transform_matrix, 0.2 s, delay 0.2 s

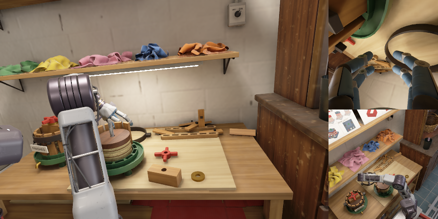R 781 82 108, 13 -62 -77, 65 65 -41, 42, tips 18 -29 147, 18 29 147, -18 29 146, -18 -29 146. Base. Camera -54 -240 458, 94 14 -31, 11 -99 -11
matrix: -0.753 0.645 0.129 0.781 0.447 0.646 -0.619 0.082 -0.483 -0.409 -0.774 0.108; gripper: 0.042; thumb: 0.018 -0.029 0.147; index: 0.018 0.029 0.147; middle: -0.018 0.029 0.146; ring: -0.018 -0.029 0.146
base: 0.000 0.000 0.000

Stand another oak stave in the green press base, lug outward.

matrix: -0.201 0.980 -0.008 0.840 0.756 0.150 -0.637 0.006 -0.623 -0.134 -0.771 0.079; ring: -0.018 -0.028 0.146
